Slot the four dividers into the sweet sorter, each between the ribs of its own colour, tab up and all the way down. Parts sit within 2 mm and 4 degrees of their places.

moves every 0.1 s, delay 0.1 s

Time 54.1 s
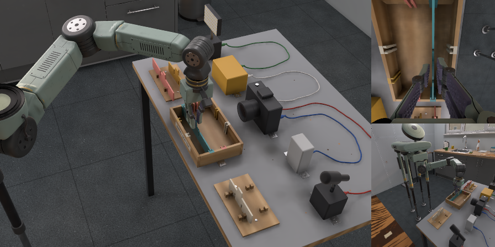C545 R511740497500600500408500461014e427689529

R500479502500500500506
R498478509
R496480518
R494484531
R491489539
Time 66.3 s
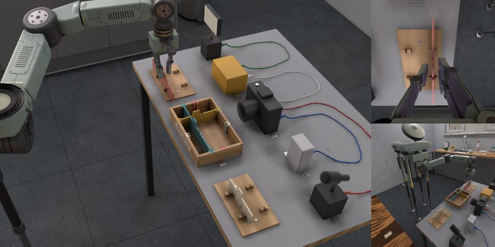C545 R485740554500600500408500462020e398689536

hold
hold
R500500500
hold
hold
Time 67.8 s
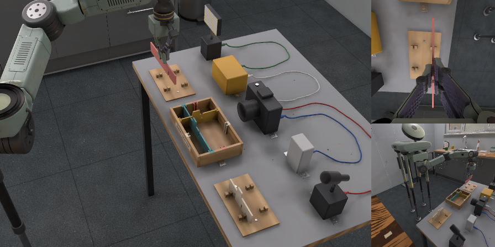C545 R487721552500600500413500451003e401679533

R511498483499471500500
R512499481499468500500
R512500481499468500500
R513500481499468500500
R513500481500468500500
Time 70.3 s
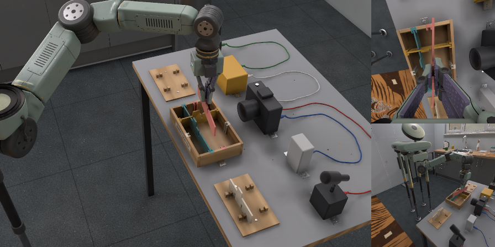C545 R519724502502600495596500529003e430674522

R502505496500493500500e504509502
R501503498e502506502
R500501500
hold
hold
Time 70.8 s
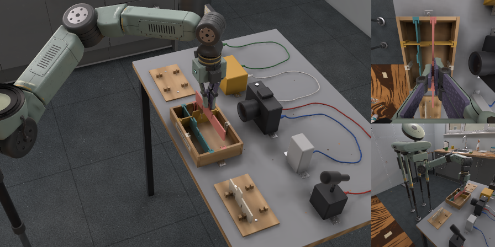C545 R520726501502600496592500538003e431677523

R500503500
R500508500500499500500
R500510500
R500511501
R500509502
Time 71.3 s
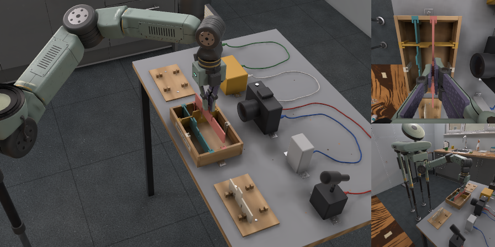C545 R520730501502600496592500539003e431678523

R499507502
R499506502
R499507502
R500508500502500501500
R500509499504500502500
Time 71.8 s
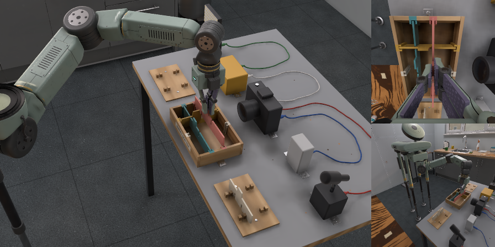C545 R520734501502600496592500539003e431680524

R501511499
R500513499502500501500
R500512499
R500510499
R500507500
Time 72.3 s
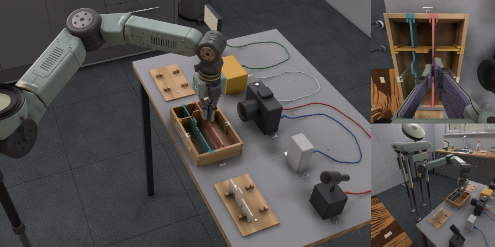C545 R520740501500600500592500539003e433681524

R500504500
hold
hold
R500501500500500500510
R500501500500500500508
hold
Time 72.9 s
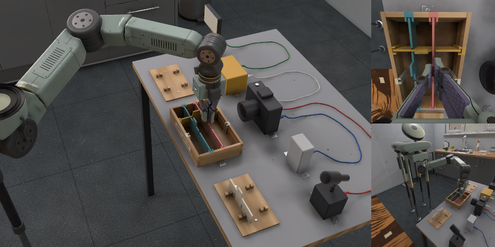C545 R520741501500600500592500539009e433682524

hold
hold
hold
hold
R500496500
R500490500
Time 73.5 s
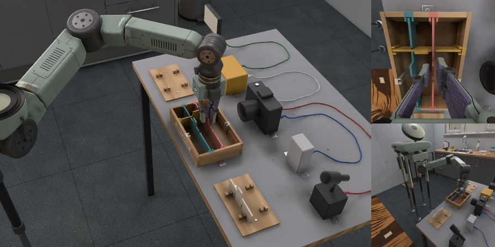C545 R520740501500600500592500539014e433681524

R500484499
R501480498500502500506
R502479495500506500500
R502479491500512500500
R504484485500520500500
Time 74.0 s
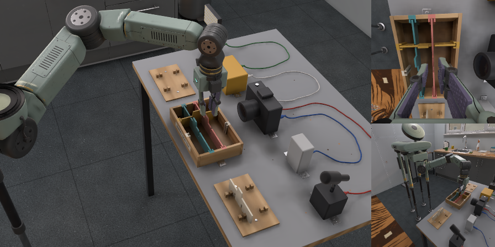C545 R521730499500600500595500530020e434677521

R506490480500526500500
R507495477500529500500
R507498476500531500500
R507500475500532500500
R507500475500532500500
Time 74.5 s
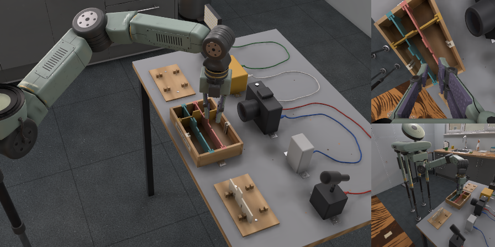C545 R524727486500600500597500476020e440678517

R507500476500532500500
R507500476500532500500
R507501475500532500500
R507501475500532500500
R507500475500532500500
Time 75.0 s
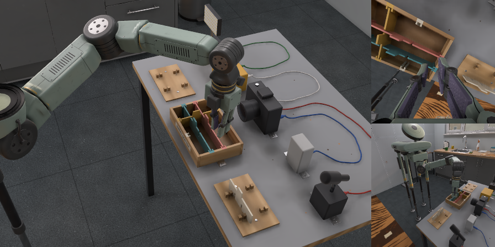C545 R528727473500600500566500425020e448680512

R507499475500532500500
R506500475500532500500e514508489
R506500475500532500500
R507501476499532500500
R508500476499532499500
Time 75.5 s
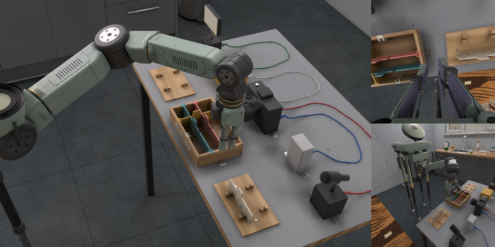C545 R532727460500600500511500401020e457683505

R507500476500531499500
R506500475500531500500
R507500475500532500500
R507501475500533500500
R507502476500532500500
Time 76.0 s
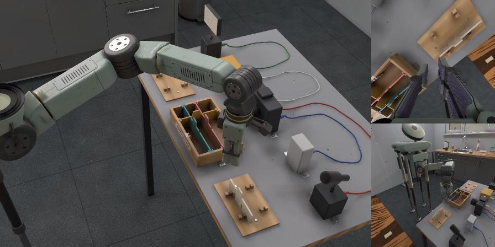C545 R536727446500600500454500411020e464685497

R507503475500533500500
R507505475500532500500
R506508476500531500500
R505509480500526500500
R504509485499520500500
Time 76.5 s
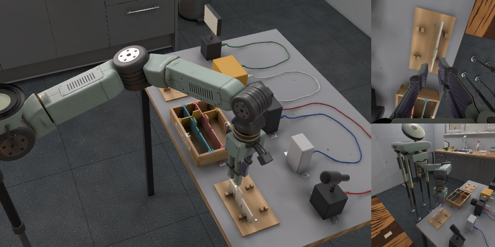C545 R540730434500600501413500451020e470688487

R503507490499513499500
R502505495500507499500
hold
hold
R500500500
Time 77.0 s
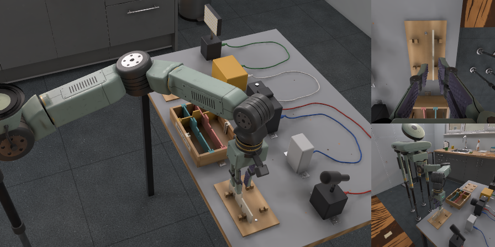C545 R541733431500600500407501462020e471689486

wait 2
R500503500
R500508500
R500513501
R500515500499500501500
R500515500
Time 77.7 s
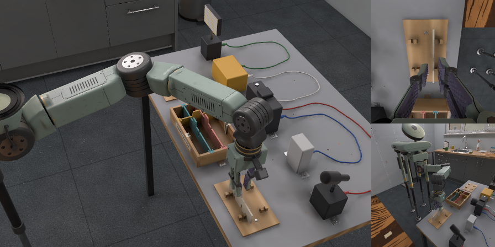C545 R541737431500600500407500462020e471692487

R500512500500500500480
R499507500
R500503500
R500501500
hold
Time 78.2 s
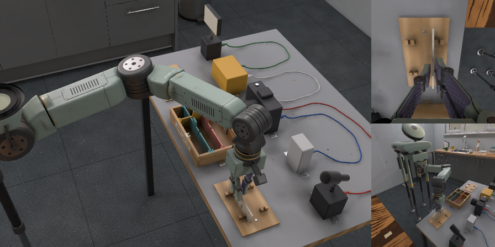C545 R540741431500600500407500462004e471693487

hold
hold
hold
hold
R500495500
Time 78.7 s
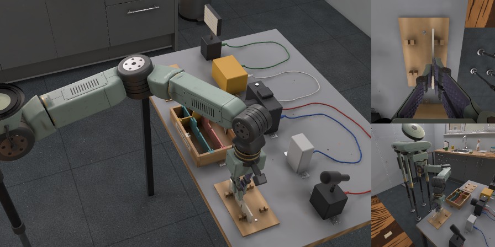C545 R540741431500600500407500462003e471693487

R500489500
R500481500
R500475500
R500471500
R500470501500499500500
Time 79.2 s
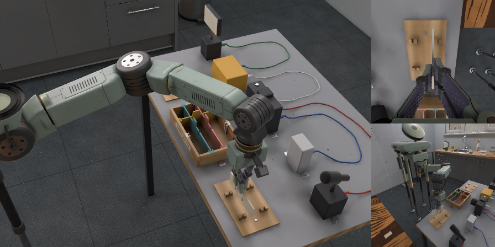C545 R540730431500600500407500462003e471688486

R498471506500495500500
R495477513500490500500
R493484523501483499500
R490491531501477499500
R487497536500473499500
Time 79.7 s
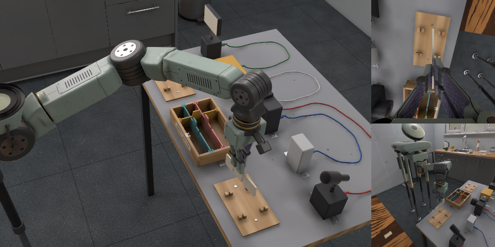C545 R537720440501600501419502441003e466682491

R486499539500471499500e480501532
R486500540500470499500
R486500539500470499500
R486500540500470499500
R486500540499469499500
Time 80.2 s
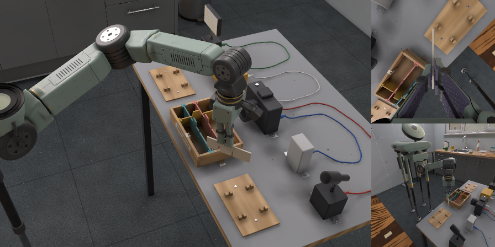C545 R529719461504600502463503407003e454681508

R486502540499469498500
R486504540499470498500
R486506539499471499500
R487509538499471499500
R489510532500476499500
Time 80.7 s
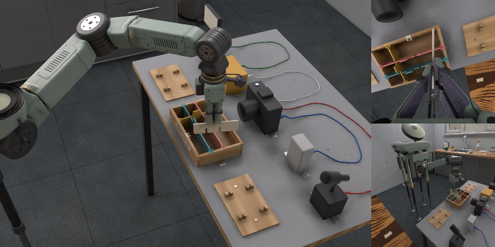C545 R522722482506600502518501402003e439681520

R491510526500481499500
R494507516500487499500
R497505508500493499500
R499503502500498500500
R500501501
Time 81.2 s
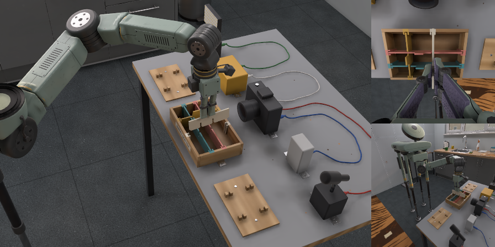C545 R519726490507600503539500408003e433682524

hold
hold
R500503500
R500508500
R500511500
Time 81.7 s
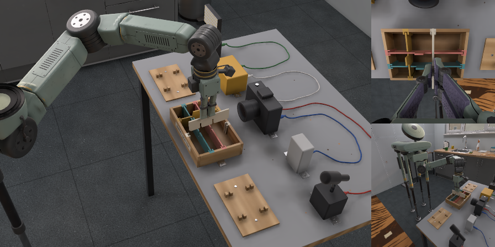C545 R519727490507600503538500408003e433683524

R499510500
R498508499
R498507499
R498507499
R499507499
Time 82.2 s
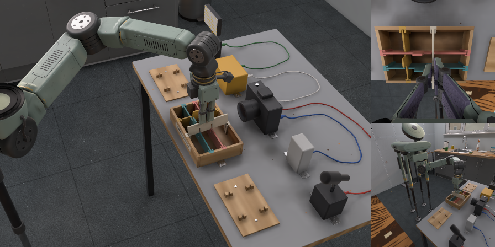C545 R518732490507600503538500408003e432685525

R501508500499499503500
R502510501498500505500
R502512501498500505500
R502513501498500504500
R502512500
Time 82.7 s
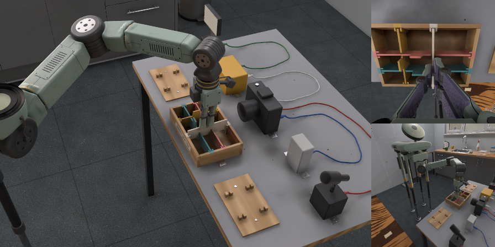C545 R519737491500600500539500408003e436688524

R501510500
R500506500
R500503500
hold
R500501500
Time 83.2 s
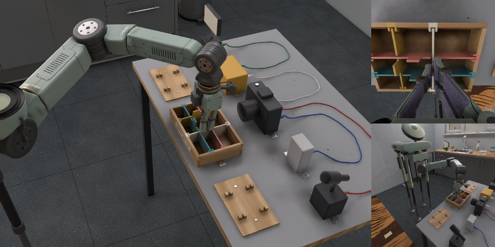C545 R519741490500600500539500408003e436689524

hold
hold
R500501500500500500510
R500501500500500500506
hold
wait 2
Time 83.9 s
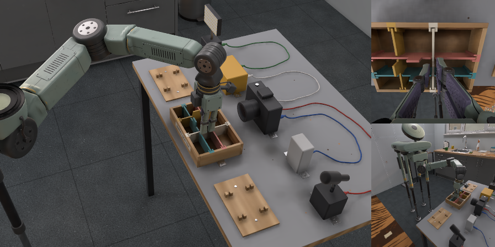C545 R519741490500600500539500408012e436689524

hold
R500493500
R500484500
R500473500
R500465501500500500540
R500459501500500500540
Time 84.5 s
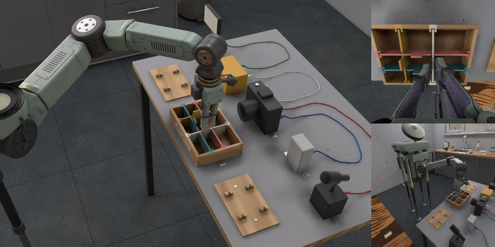C545 R519730491500600500539500408013e436684523

R501455500500500500540
R500461499500500500540
R500468500500500500534e505488492
R500478500
R500486500
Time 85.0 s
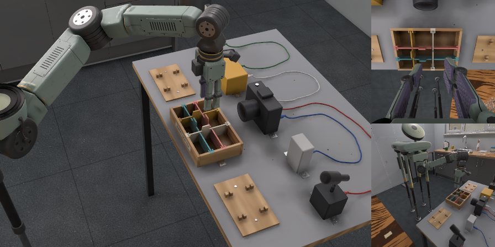C545 R519711490500600500539499408053e437676519

R500493500
hold
hold
hold
hold
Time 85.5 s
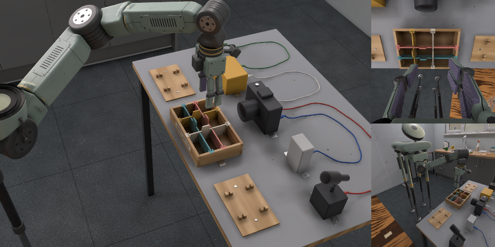C545 R519709490500600500539500408060e437675518

hold
hold
hold
hold
hold
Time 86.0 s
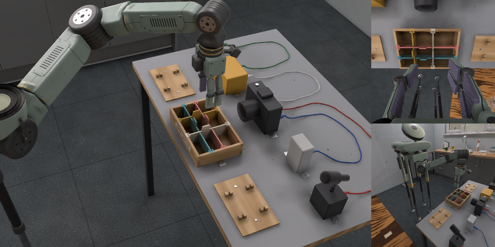C545 R519710490500600500539500408060e437675518

done
